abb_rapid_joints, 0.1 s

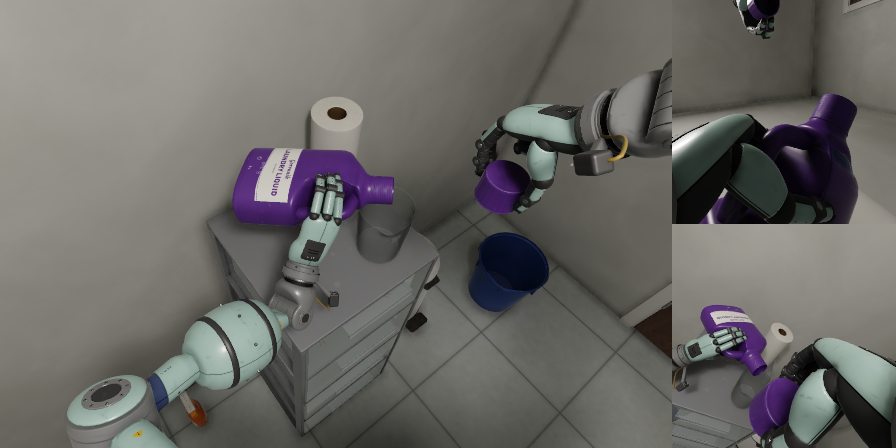R joints 110 16 -75 98 83 -84 51, 493 73 438, 0 0 -100, 83 55 0, 51, tips 16 11 125, 24 77 125, 7 76 125, -10 44 55. L joints 35 58 -66 99 -95 -65 121, 615 306 223, 99 10 6, 2 36 -93, 68, tips 43 -3 122, 17 -88 126, 3 -83 125, -13 -79 121. Torso joints 501. Camera 102 260 838, 59 2 -81, 13 -99 6
T_ROB_R: MoveAbsJ [110.2,15.8,-74.6,97.9,82.9,-84.3,51.4], vmax, fine, tool0;
T_ROB_R: g_MoveTo 51.1;
T_ROB_R: Set_thumb [15.8,10.6,124.5];
T_ROB_R: Set_index [24.0,77.2,125.3];
T_ROB_R: Set_middle [6.7,76.3,125.5];
T_ROB_R: Set_ring [-10.2,43.7,55.4];
T_ROB_L: MoveAbsJ [34.7,57.7,-66.2,98.6,-95.4,-64.6,121.3], vmax, fine, tool0;
T_ROB_L: g_MoveTo 68.4;
T_ROB_L: Set_thumb [42.8,-2.5,121.8];
T_ROB_L: Set_index [16.6,-88.4,125.6];
T_ROB_L: Set_middle [2.6,-83.3,125.3];
T_ROB_L: Set_ring [-12.7,-78.8,121.3];
Set_torso [501.0];

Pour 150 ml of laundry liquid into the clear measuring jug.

T_ROB_R: MoveAbsJ [110.3,16.0,-74.5,98.2,82.9,-84.3,51.6], vmax, fine, tool0;
T_ROB_R: g_MoveTo 36.4;
T_ROB_R: Set_thumb [16.6,23.8,123.5];
T_ROB_R: Set_index [23.5,71.6,125.2];
T_ROB_R: Set_middle [6.6,69.4,123.7];
T_ROB_L: MoveAbsJ [35.0,58.0,-66.4,98.7,-96.2,-64.3,120.8], vmax, fine, tool0;
T_ROB_L: g_MoveTo 53.9;
T_ROB_L: Set_thumb [22.6,-55.3,112.0];
T_ROB_L: Set_index [20.5,-62.9,123.4];
T_ROB_L: Set_middle [4.5,-69.6,122.0];
T_ROB_L: Set_ring [-12.6,-81.7,121.8];
